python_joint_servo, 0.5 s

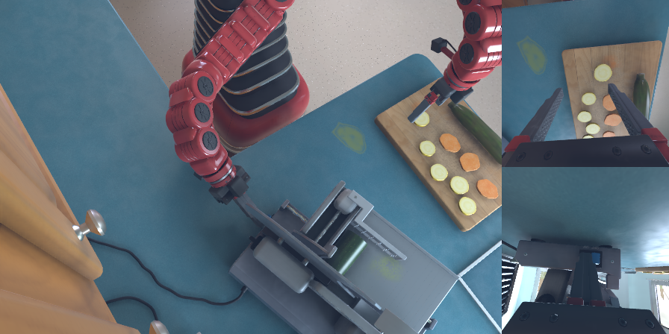R joints 8 22 31 7 75 -30 -71, 681 -523 40, 77 23 -59, -29 96 0, 0. L joints -20 37 -1 1 0 -38 21, 680 -50 126, 0 0 -100, 0 100 0, 80. Torso joints 636. Camera 820 -786 1039, -24 29 -93, 55 82 12
right.servo_j([0.144, 0.382, 0.539, 0.127, 1.302, -0.523, -1.232])
right.gripper.move(0.000)
left.servo_j([-0.351, 0.640, -0.010, 0.013, 0.007, -0.658, 0.373])
left.gripper.move(0.080)
torso.move(0.636)

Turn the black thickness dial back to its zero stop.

right.servo_j([0.289, 0.403, 0.493, 0.110, 1.330, -0.539, -1.304])
left.servo_j([-0.363, 0.640, -0.003, 0.011, 0.001, -0.655, 0.369])
torso.move(0.637)
